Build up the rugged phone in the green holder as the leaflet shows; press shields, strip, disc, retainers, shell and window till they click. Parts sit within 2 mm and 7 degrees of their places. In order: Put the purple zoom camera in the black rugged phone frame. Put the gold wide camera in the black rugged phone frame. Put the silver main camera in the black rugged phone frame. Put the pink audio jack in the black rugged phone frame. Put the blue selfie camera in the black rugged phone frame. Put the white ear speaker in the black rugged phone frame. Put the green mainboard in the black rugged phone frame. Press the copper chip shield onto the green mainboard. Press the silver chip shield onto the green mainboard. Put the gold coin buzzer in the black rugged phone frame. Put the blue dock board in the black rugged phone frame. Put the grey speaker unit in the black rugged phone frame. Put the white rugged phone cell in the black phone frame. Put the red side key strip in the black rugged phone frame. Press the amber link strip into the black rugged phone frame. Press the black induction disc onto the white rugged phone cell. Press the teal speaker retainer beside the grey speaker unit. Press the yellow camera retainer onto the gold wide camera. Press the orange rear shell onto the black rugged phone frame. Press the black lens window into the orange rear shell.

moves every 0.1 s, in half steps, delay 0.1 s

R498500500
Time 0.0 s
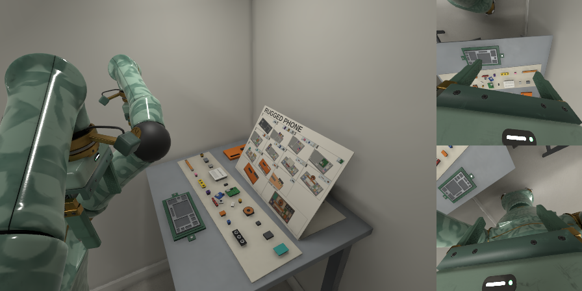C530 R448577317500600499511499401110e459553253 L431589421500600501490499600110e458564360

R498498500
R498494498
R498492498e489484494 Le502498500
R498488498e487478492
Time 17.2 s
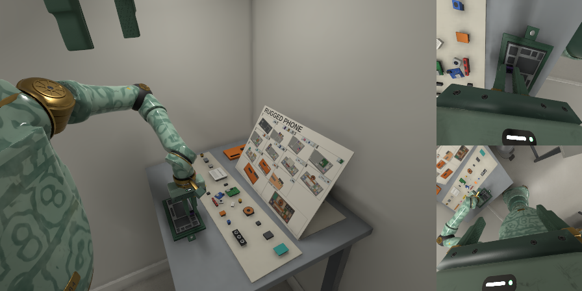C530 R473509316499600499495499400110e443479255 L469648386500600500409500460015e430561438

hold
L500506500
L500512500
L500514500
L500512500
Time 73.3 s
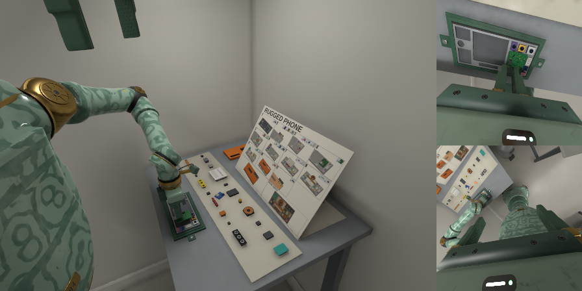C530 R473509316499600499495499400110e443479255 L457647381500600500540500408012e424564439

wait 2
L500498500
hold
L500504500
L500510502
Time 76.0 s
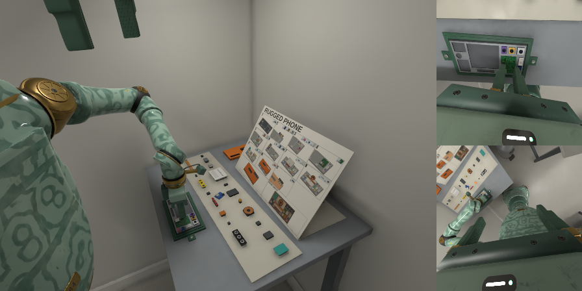C530 R473509316499600499495499400110e443479255 L464642380500600500518500402017e428563438

L524488498500536500500
L526490500500536500500
L527492502500536500500
L529494504500536498500
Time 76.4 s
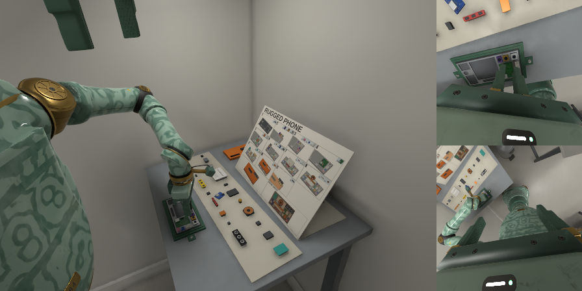C530 R473509316499600499495499400110e443479255 L470640380500600500490500401017e431563437

L529496504500536500500
L530498507500536500500
L532498509500536500500
L534498509500538498500
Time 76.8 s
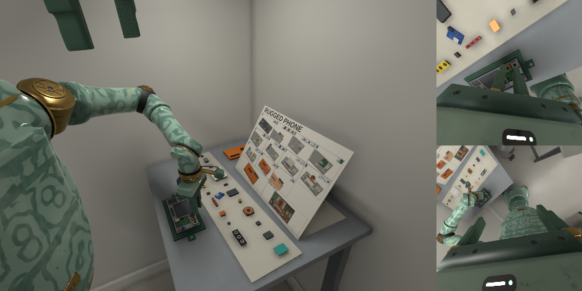C530 R473509316499600499495499400110e443479255 L477640382500600500462500407017e434562435

L533498507500536498500
L536500508500536500500
L536500510500536500500
L534500511500536500500
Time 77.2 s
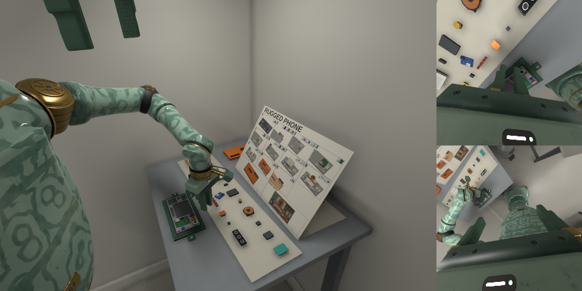C530 R473509316499600499495499400110e443479255 L485640384500600500438500422017e437562434

L534502511500536500500
L536502510500536498500
L534502509500536498500
L526504508502532500500
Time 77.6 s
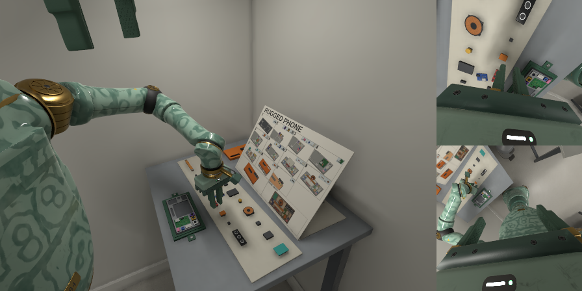C530 R473509316499600499495499400110e443479255 L492640386500600500419500442017e441562432

L517504505502524500500
L511502502500518500500
L504502501500512500500
hold
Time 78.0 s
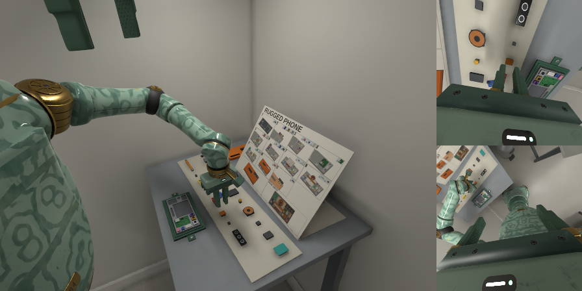C530 R473509316499600499495499400110e443479255 L495641387500600500411500454017e443562430

hold
hold
L498516500500500500512
L498532498
L500534498
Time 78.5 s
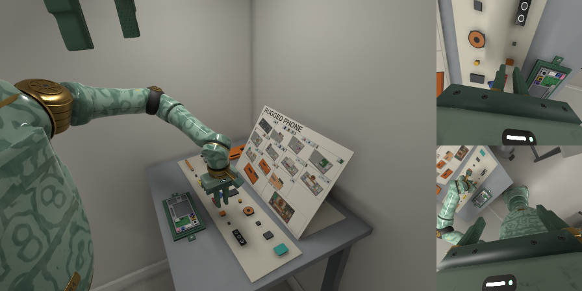C530 R473509316499600500495499400110e443479255 L495644387500600500411500455029e443564430

L500530500
L500524500
L498518498
L498512498
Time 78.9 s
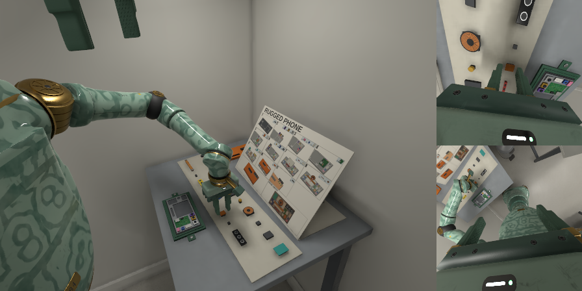C530 R473509316499600499495499400110e443479255 L495650387500600500411500455029e444567428

L500508500
hold
hold
hold
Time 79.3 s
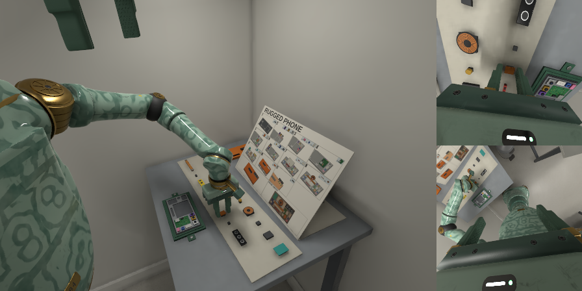C530 R473509316499600499495499400110e443479255 L495652387500600500411500455029e444567428

L498500500500500498493
hold
L500498500500500500493
hold
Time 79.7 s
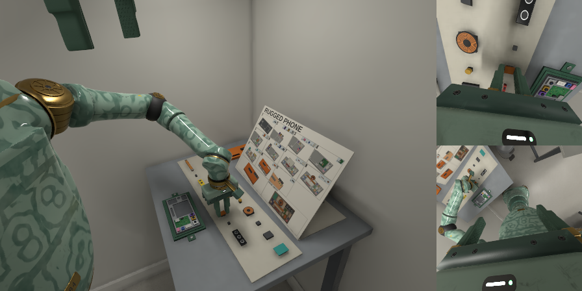C530 R473509316499600499495499400110e443479255 L495652387500600500411500455019e444567428

hold
L498500500500502500493
L498496500
L500488500500500500504
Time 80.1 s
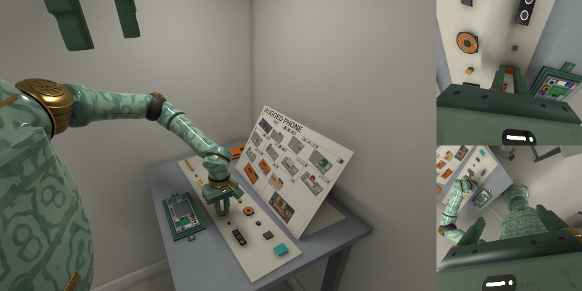C530 R473510316499600499495499400110e443479255 L495651387500600500410500456019e444567428

L496478499
L488468498
L473466494
L452468491
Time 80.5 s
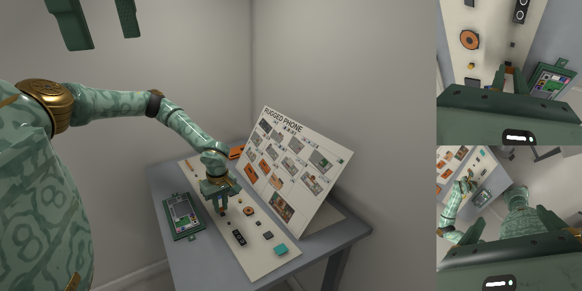C530 R473510316499600499495499400110e443479255 L492645386500600500411501455019e441564431

L431476487
L416486483
L412494480
L411504476498504502500
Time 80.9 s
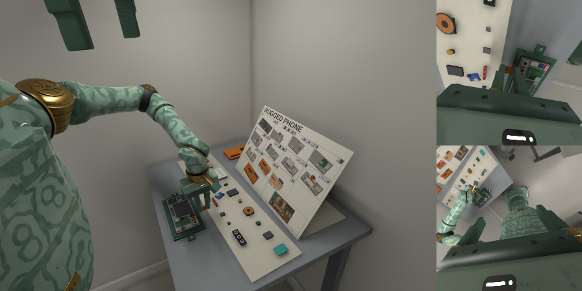C530 R473509316499600500495499400110e443480255 L475642383501600501411501455019e434561436

L421512474498508500500e481496509
L438516478500506500500
L457518483500504500500
L472520488
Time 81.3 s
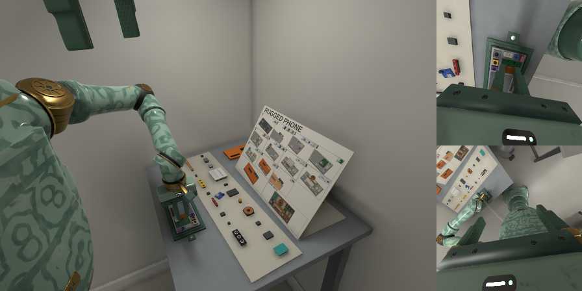C530 R473509316499600500495499400110e443479255 L461646378501600500409501460019e431562437

L485514494
L493506497
hold
hold
